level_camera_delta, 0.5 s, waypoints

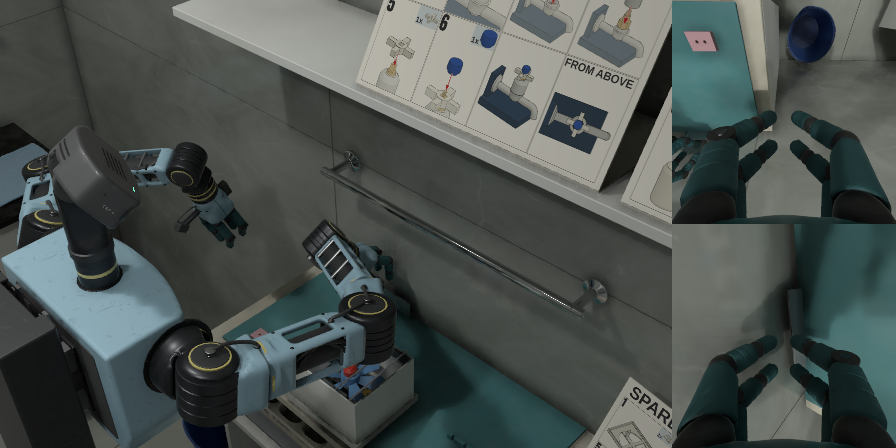R 33 1168 1362, 46 78 43, -64 62 -45, 13, tips 19 -14 131, 19 14 131, -19 14 131, -19 -15 132. L -274 1085 1422, 24 94 23, -69 0 73, 14, tips 19 15 131, 19 -15 131, -19 -15 131, -19 15 131. Camera 1264, -3 60 80, 100 5 0

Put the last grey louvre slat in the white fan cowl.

R506553515498491490499t500501500m500500500r500500500 L500500500500500500499t500501500i500500500m500499500r500500500
